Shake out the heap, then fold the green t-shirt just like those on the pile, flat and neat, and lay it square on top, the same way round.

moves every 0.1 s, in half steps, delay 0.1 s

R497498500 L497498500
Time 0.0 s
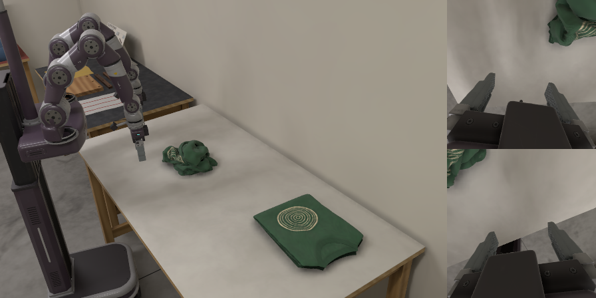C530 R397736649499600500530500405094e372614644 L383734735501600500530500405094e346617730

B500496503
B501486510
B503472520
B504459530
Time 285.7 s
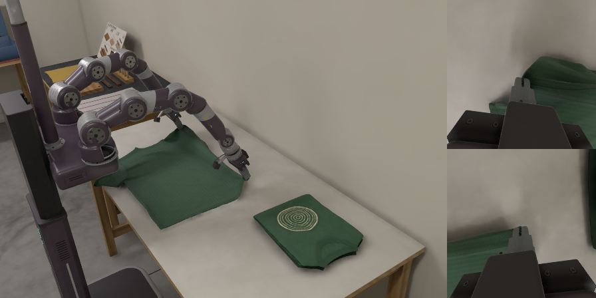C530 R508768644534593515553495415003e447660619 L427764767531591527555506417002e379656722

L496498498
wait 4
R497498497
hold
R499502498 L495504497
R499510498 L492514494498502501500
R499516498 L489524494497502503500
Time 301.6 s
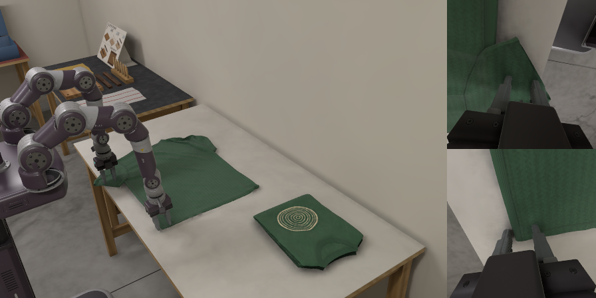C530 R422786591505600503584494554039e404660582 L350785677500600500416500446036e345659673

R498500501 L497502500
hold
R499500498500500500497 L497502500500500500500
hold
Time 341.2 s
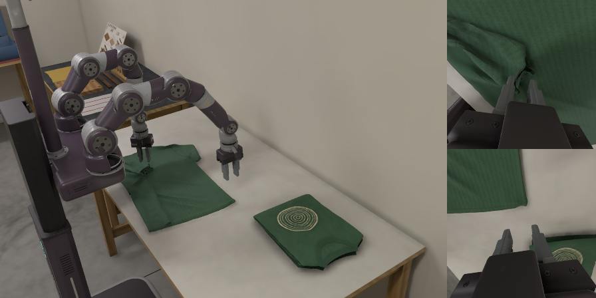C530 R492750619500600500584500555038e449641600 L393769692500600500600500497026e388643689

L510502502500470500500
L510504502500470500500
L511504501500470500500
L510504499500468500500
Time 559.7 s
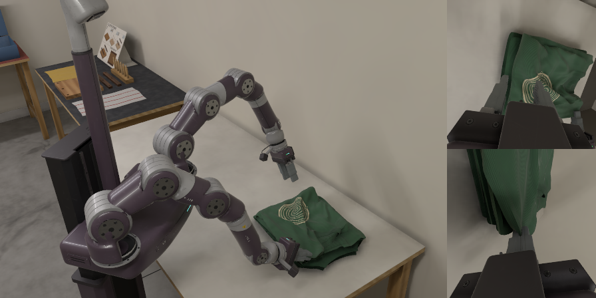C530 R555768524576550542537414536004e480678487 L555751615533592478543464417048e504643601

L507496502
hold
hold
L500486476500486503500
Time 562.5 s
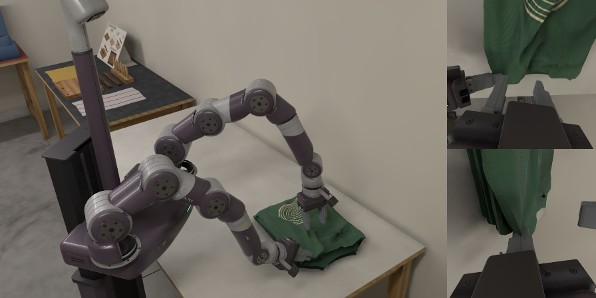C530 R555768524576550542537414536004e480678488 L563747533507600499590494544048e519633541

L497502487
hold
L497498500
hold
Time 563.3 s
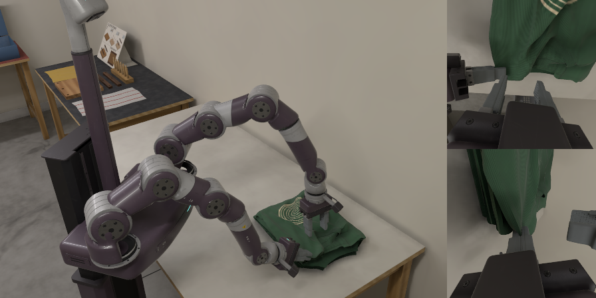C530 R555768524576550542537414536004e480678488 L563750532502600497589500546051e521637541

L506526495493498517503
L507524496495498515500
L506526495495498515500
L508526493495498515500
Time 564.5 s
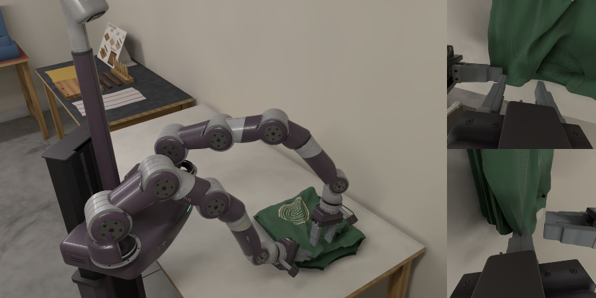C530 R555768524576550542537414536004e480678488 L567760531482598490586521547054e528655543

hold
L497506497502500499500
L497516497502500496500
L497520497502500496500
L497520497502500496500
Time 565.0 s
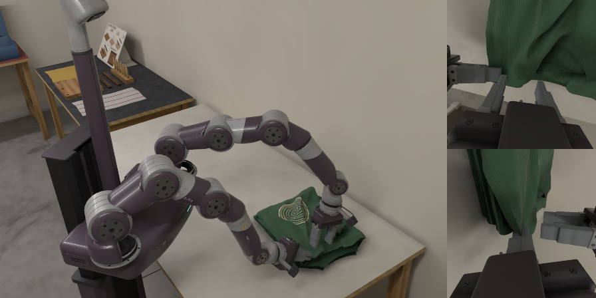C530 R555768524576550542537414536004e480678488 L567762530483598491586519547054e528657542

L497518497502500496500
L497518497503500495500
L497518497503500495500
L497518497
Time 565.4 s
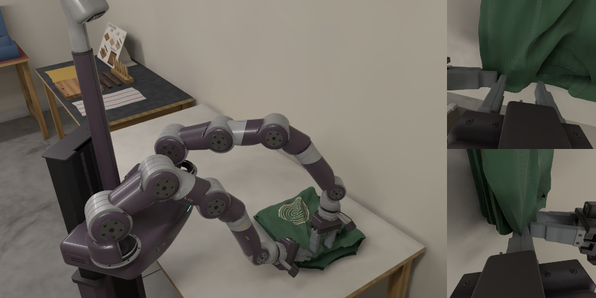C530 R555768524576550542537414536004e480678488 L567767530487599493587515547054e528659541

L497510497502500499500
hold
hold
hold
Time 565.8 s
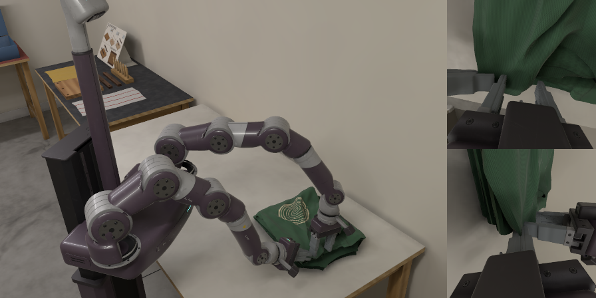C530 R555768524576550542537414536004e480678488 L567769529487599493587514547054e528661540

L493498498502500499492
L490498495
L489496494500500500492
L489496494
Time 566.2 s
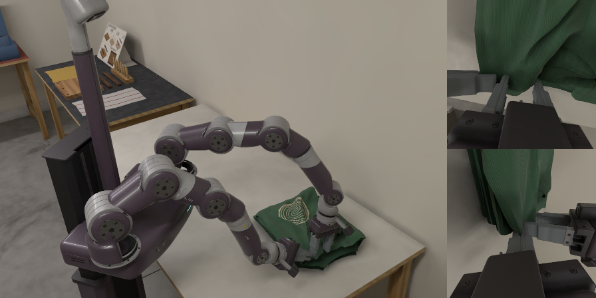C530 R555768524576550542537414536004e480678488 L566769529487599494587514547038e528660540

L490496495499500498492
L490498495
L489496496500500500492
L488498495
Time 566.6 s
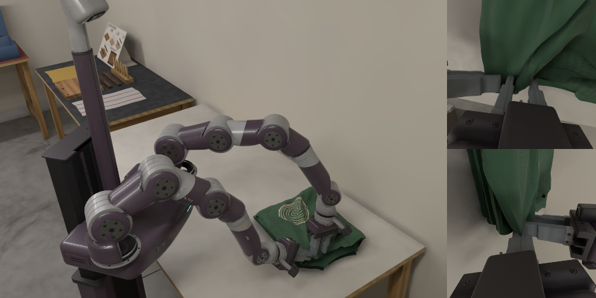C530 R555768524576550542537414536004e480678488 L564769528488599493587514547022e528658539

L489498494500500500492
L489496494
L493496495500500500495
hold
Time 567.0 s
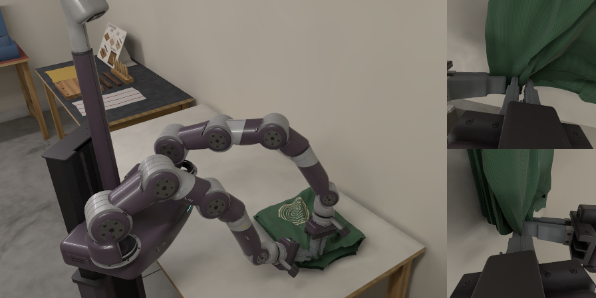C530 R555768524576550542537414536004e480678488 L562768527488599493587514547007e527657539

L497498500500500500497
hold
hold
hold
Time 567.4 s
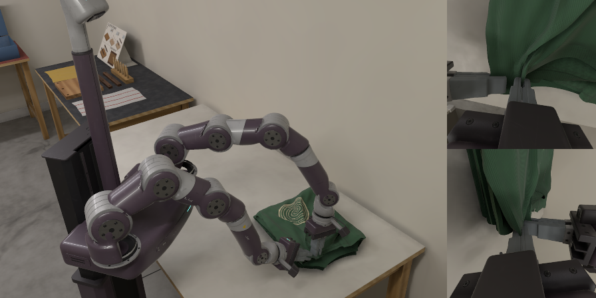C530 R555768524576550542537414536004e480678488 L562769527488599493587514547004e527657539

L497498497500500500497
hold
hold
L497498500
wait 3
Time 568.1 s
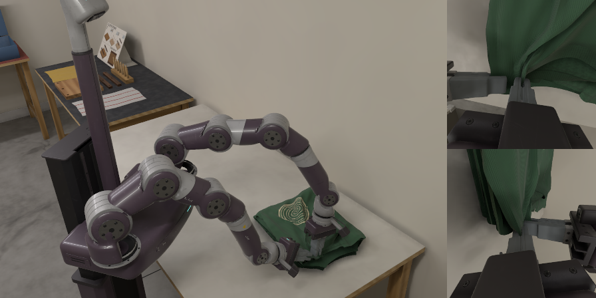C530 R555768524576550542537414536004e480678488 L562769527488599493587514547004e527657539

hold
R499498498500500500510
R499498498500500500505
hold
R496498498
R496498498500500500508
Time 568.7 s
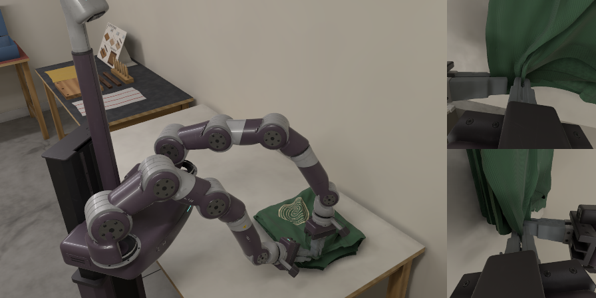C530 R555768524576550542537414536008e480678488 L562769527488599493587514547004e527657539

hold
hold
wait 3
R483488493
R470480487500500500503 L499496498
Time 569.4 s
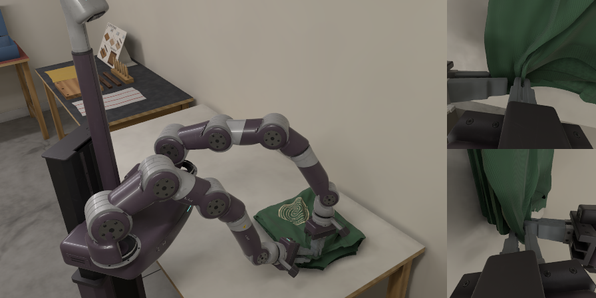C530 R554768524576550542537414536016e480677487 L562769527488599493587514547004e527657539

R467476484 L500494500
R469478482502500499503 L498492501502500499500
R471478482502498499500 L501484504503500497500
R473480484504496499505 L501474507502500496500
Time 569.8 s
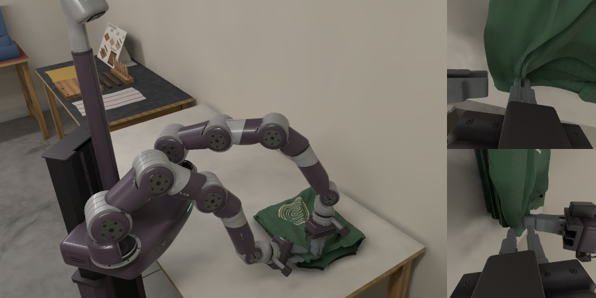C530 R548764520576550542537414536022e478670486 L563768527488599493587514548004e527656539

R478484484504494499500 L501466510502500496500
R483488486504494499503 L499462511505500496500
R488488489504494499500 L501460513505500496500
R488490489506494500504 L501460513
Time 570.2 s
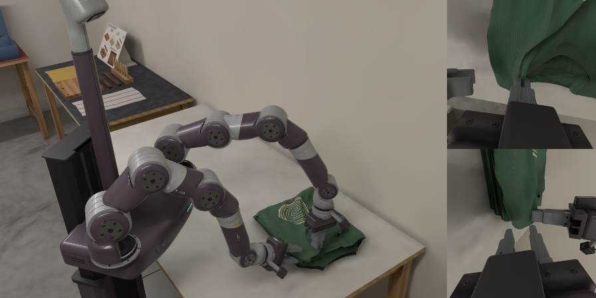C530 R543760517574548547535413535030e478667482 L564759530492600496587509548004e525648540

R489490491506494500500 L499460514502500499500
R489490488504494499504 L500460516502500496500
R488490489504496499500 L500460516502500496500
R488490489503496500503 L500462518503500497500
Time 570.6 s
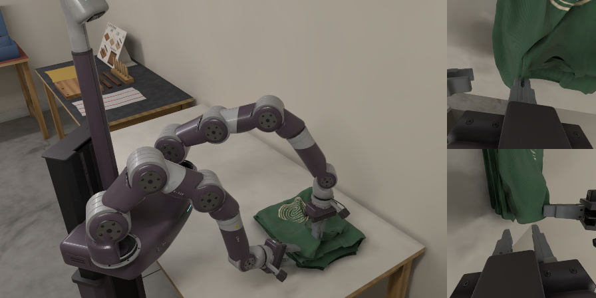C530 R542759515572546551533412533038e478666479 L564752533494600496588507548004e523641542

R489490491503494500500 L501464520503500497500
R489490491 L503466521503500497500
R491492489503496500500 L503466524502500496500
R492492491503496500504 L504468526
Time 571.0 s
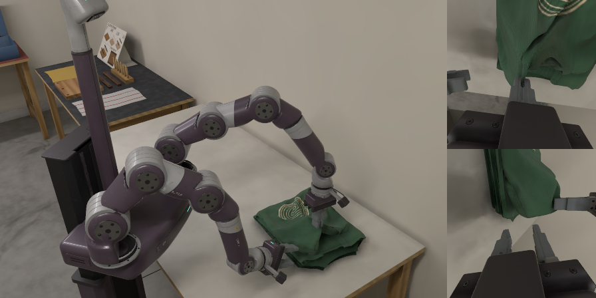C530 R540757513571546554533411532041e478665476 L565745538496600498588505548004e521635545

R491490492 L504468526503500497500
R491490492502498499500 L504468526503500497500
R491492492503498500500 L502468527
R491492492503496500504 L505470527503500497500
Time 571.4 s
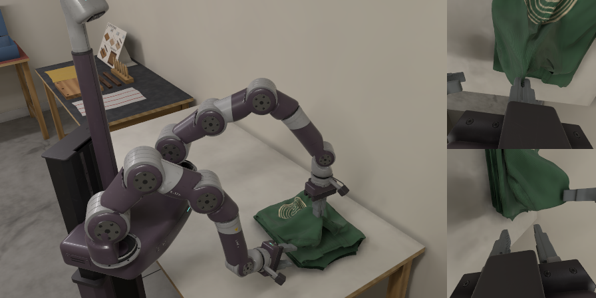C530 R538755511569545557532411531045e478663474 L566737545498600499588502548004e519631548

R491490492 L505470527502500496500
R491490492502498499503 L502470527502500496500
R488490492503496500500 L502470527
R488490492 L502470527
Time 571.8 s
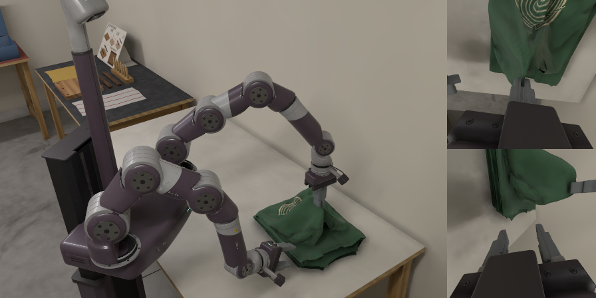C530 R536754510568544559531410531052e478662472 L568731551500600500588500548004e516627552

R489490491503496500500 L504470529
R491490489502496499505 L504472529
R489490491502496499500 L504472529
R489488491503496500503 L502472530
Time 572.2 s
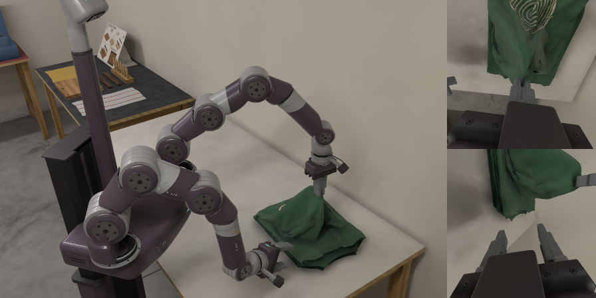C530 R535752508566543561530410531057e478660470 L569726557500600500588500548004e515625555

R489488491 L504472531
R491488492503498500500 L504476529
R492492497 L502484517
R496496498500498500500
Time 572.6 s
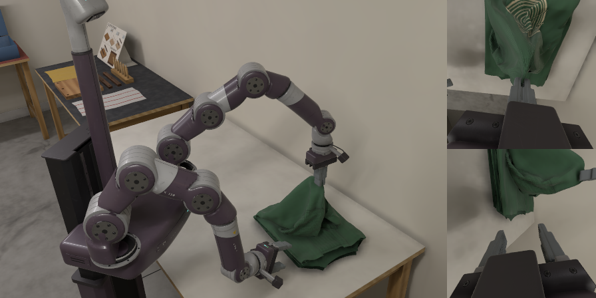C530 R533750507565542563530409529060e477659468 L570721564500600500588500548004e514623558

hold
hold
hold
hold
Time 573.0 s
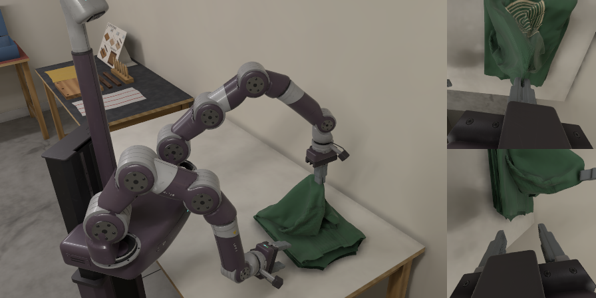C530 R533750507565542564530409530060e477659468 L570721564500600500588500548004e514623558

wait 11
L502498514
L508498530502500499500
L510498539500500497500
L510498539
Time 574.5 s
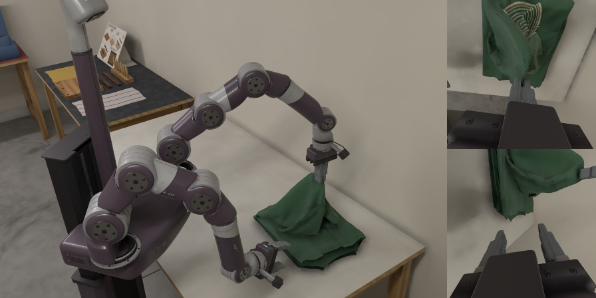C530 R533750507565542564530409530060e477659468 L572721568500600500588499548004e514625561

L507500536502500496500
R497498497 L507500536
L507500536502500496500
L509502532502500496500
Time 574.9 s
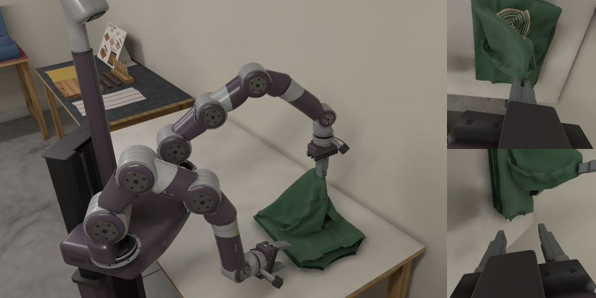C530 R533750507565542564530409530060e477659468 L574722577502600501588498548004e515627566

L503506513502500496500
L495508491500500494500
L488508474
L485506465500500497500
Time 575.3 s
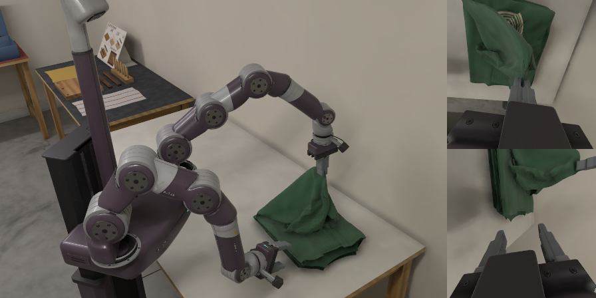C530 R533750507564542564530409530060e477659468 L575724578505600501588495548004e515627566

L486506462
L486506462
L486508462500500497500
L484512463
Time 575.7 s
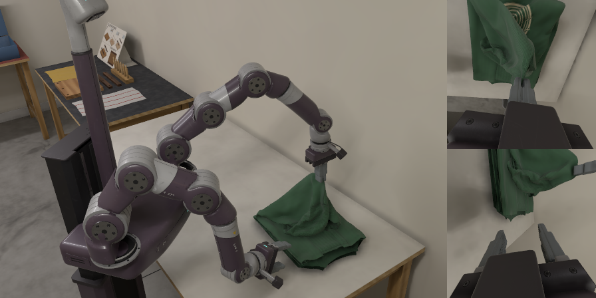C530 R533750507565542564530409530060e477659468 L572726570507600501587494548004e514625561

L485512465500500497500
L485514468500500497500
L485518468500500497500
L485520468500500497500
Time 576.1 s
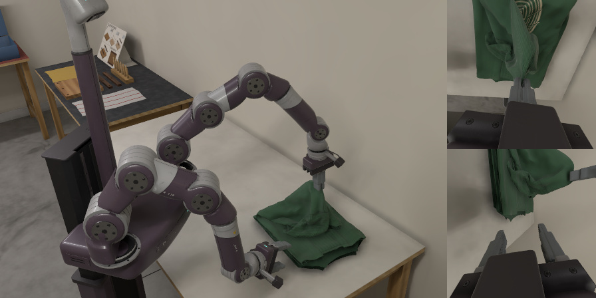C530 R533750507565542564530409530060e477659468 L569730562509600501587492548004e514625557

L486520469499500496500
L485520471
L485522471500500497500
L486522469
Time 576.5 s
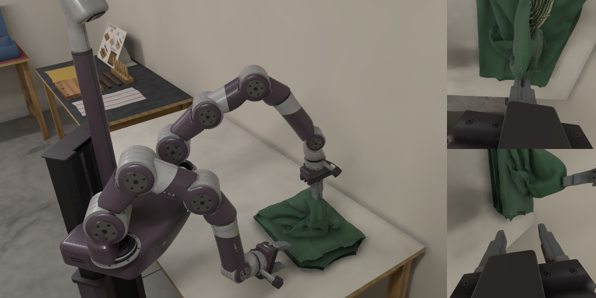C530 R533750507565542564530409530060e477659468 L567735556510599501587491548004e515626554

L485522471500500497500
L485522471499502496500
L486522472
L486522472500500497500
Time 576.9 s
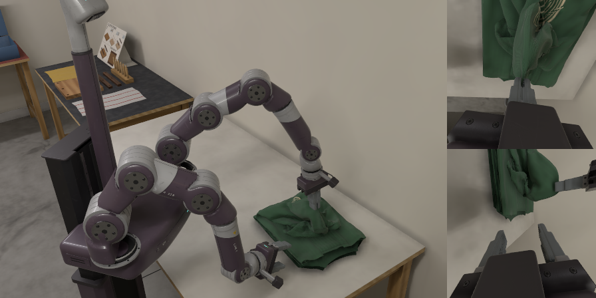C530 R533750507565542564530409530060e477659468 L564740550512599501587489548004e516628550

L485522471
L486522469502500496500
L485522471500500494500
L485522471500500494500
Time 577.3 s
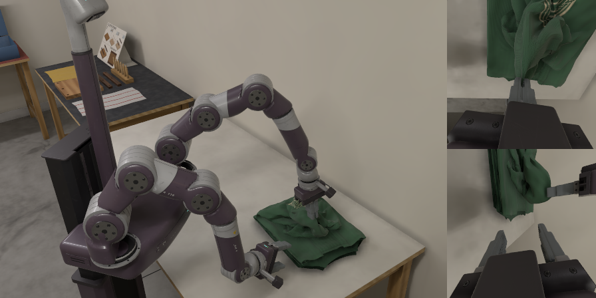C530 R533750507565542564530409530060e477659468 L561746543515599501587486548004e517630546

L486520472500500494500
L485522471
L485522471502500496500
L486522469500500494500
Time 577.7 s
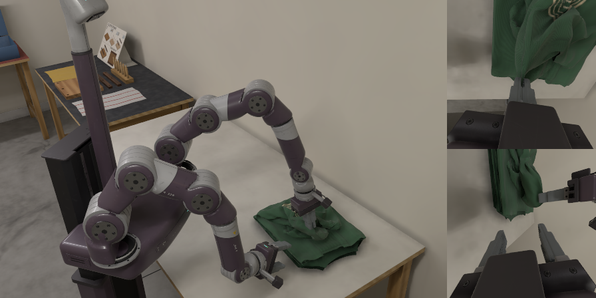C530 R533750507565542564530409530060e477659468 L559751538517598502586484548004e517633541

L488520471500500494500
L486522472502500496500e499518477
L486522472502500496500
L486522472500500494500
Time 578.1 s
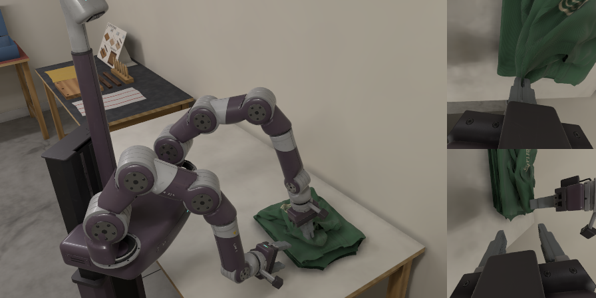C530 R533750507565542564530409530060e477659468 L557756531520598503586481547004e517637536

L486522472500500494500
L486520475502500496500
L488512484500500497500
hold
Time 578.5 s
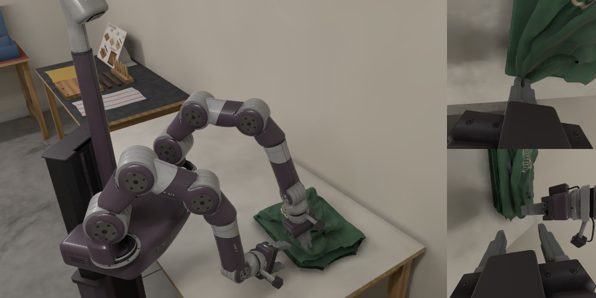C530 R533750507565542564530409530060e477659468 L554761526524597504585477547004e510644533

hold
hold
hold
hold
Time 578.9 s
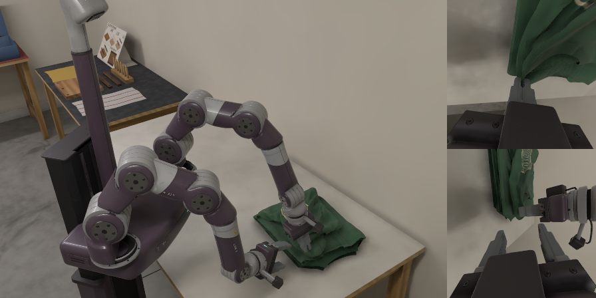C530 R533750507565542564530409530060e477659468 L554761526524597503585478548004e510644533

hold
hold
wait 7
L496508498500502503500
L497518497498502504500e514514498
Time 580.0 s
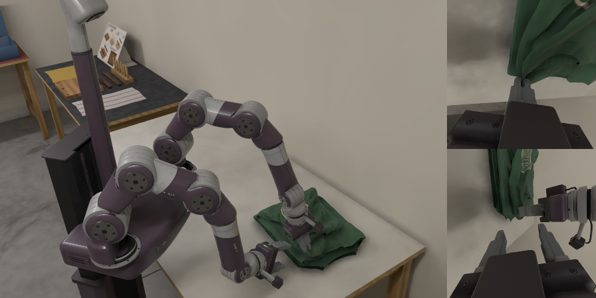C530 R533750507565542564530409530060e477659468 L554762525523597503586479547004e511644533

L497520497497502505500e516518500
L497518497497504505500e517518501
L496520495498504507500
L496518495498502507510
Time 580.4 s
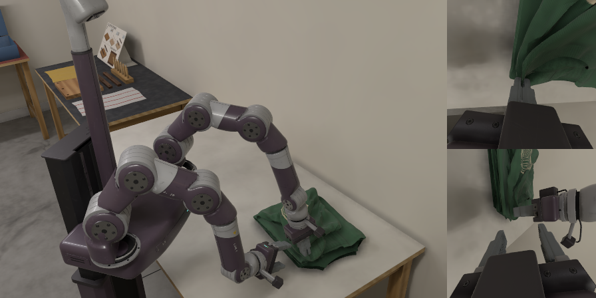C530 R533750507565542564530409530060e477659468 L554767525518598501588484545004e515648533

L496510498498502504506
hold
L497498500
L497496500499500498510
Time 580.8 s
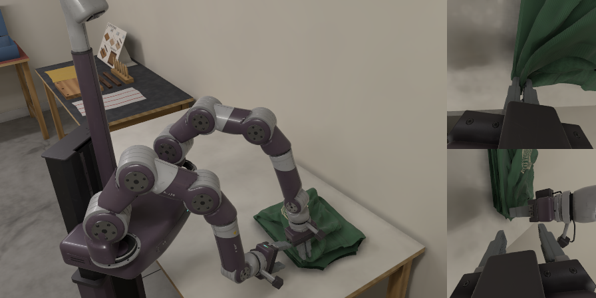C530 R533750507565542564530409530060e477659468 L554769525516599500588486545010e516649533

hold
L499498498
hold
hold
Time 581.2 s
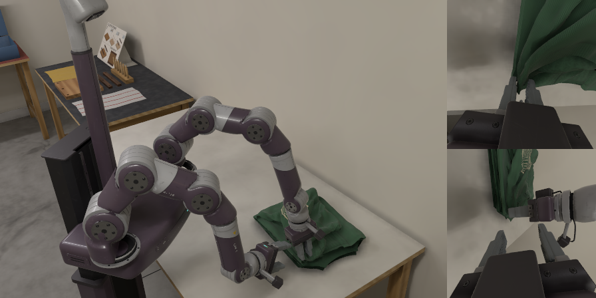C530 R533750507565542564530409530060e477659468 L554769524516599499588486545020e516649533

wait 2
L497474500501500502500
L497450500501500502506
L498442504501502502500
L502444509501506502505
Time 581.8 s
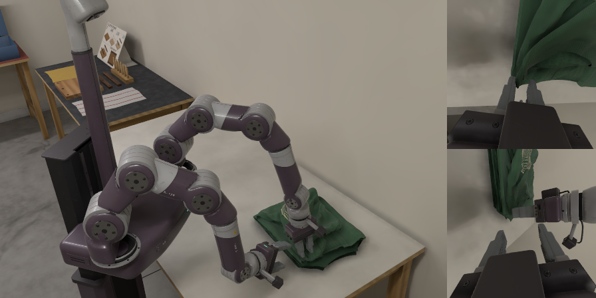C530 R533750507564542564530409530060e477659468 L554762525516599500588486544026e514642534

L510450518501510502500
L518454524501510502505
L522458528501510502500
L525462531501510502505
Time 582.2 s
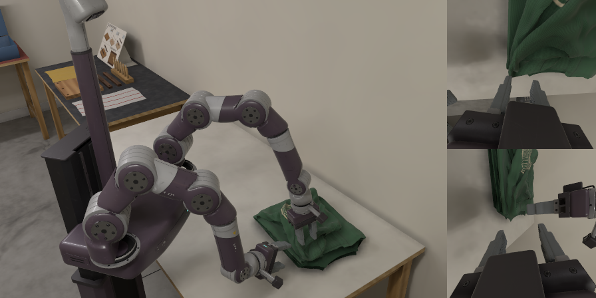C530 R533750507564542564530409530060e477659468 L557751529515599500591486538036e513635538

L527464534501510502500
L526466536503510500508
L527470537503514497500
L528472542503516497507
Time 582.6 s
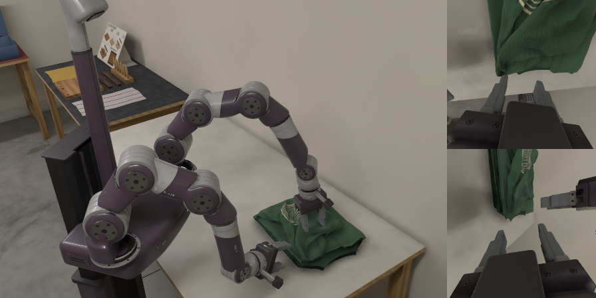C530 R533750507565542564530409530060e477659468 L563744537514599500594486530049e513631544

L528474542503516495500
L527478543503514495507
L525480544503514495500
L527480546502514496507
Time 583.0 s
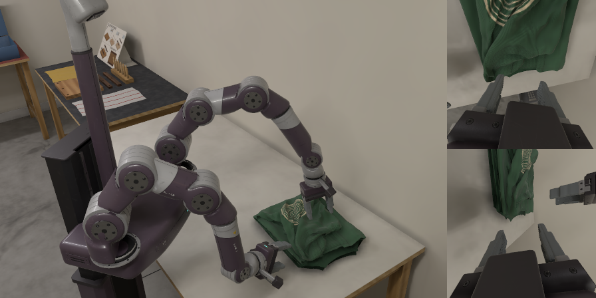C530 R533750507565542564530409530060e477659468 L569739546517598500597483519063e514630550

L527484546502514496500
L524488543503512495500
L515492527503508497500
hold
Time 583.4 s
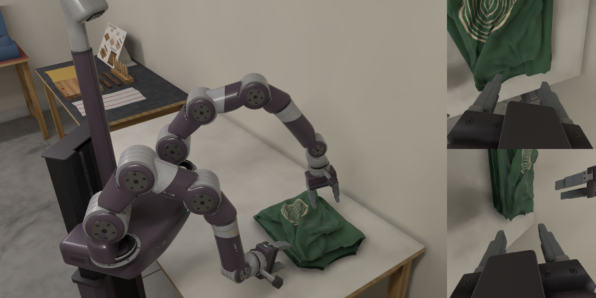C530 R533750507564542564530409530060e477659468 L575736556520598499598480509070e515631555

hold
hold
hold
L509520508500496503494
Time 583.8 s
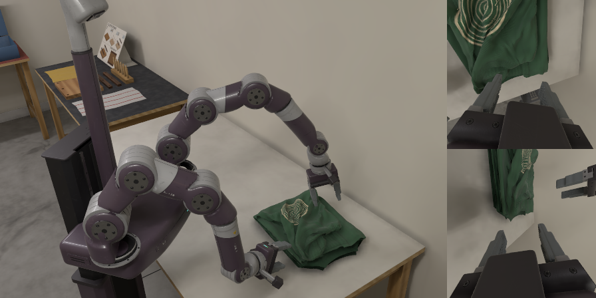C530 R533750507565542564530409530060e477659468 L576736556520598500598480508070e515631555

L522540516499494508500
L527550519499494511494
L528550520501494510500
L526548520501492510494
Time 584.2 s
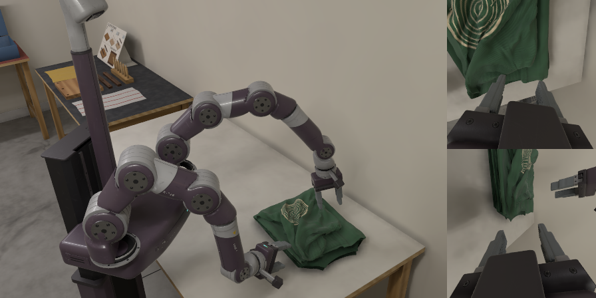C530 R533750507565542564530409530060e477659468 L582746560512599500598488513058e522644557

L524546519501492510500
L526546517499494508494
L526546517499494508500
L515528511
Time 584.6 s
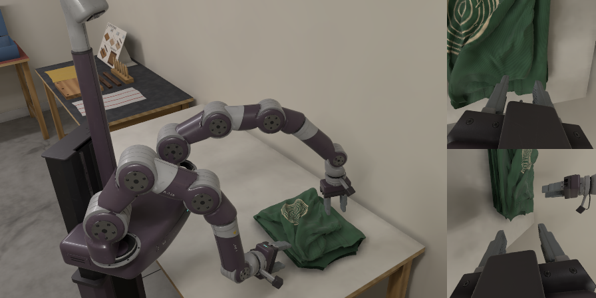C530 R533750507565542564530409530060e477659468 L588757564504600500598496518046e528661559

L503508503500498500500
hold
R496498498
hold
